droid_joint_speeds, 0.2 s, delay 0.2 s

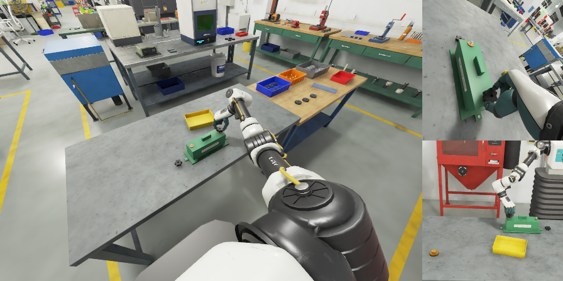R joints 44 35 51 59 -85 -66, 545 -464 117, 0 0 -100, 70 72 0, 14, tips 17 27 124, 15 67 125, 7 45 63, -10 43 56, -22 42 51. Torso joints 457. Base. Head -36 47. Camera 57 -51 708, 55 -39 -74, -58 -81 0

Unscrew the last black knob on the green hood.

[0.00, 0.00, 0.00, 0.00, 0.00, 0.00, 1.00, 0.000, 0.000, 0.000, 0.000, 0.000, 0.000, 0.000, 0.000, 0.000, 0.000, 0.000, 0.000, 0.000, 0.000, 0.000, 0.000, 0.000, 0.000, 0.00, 0.00, 0.00]
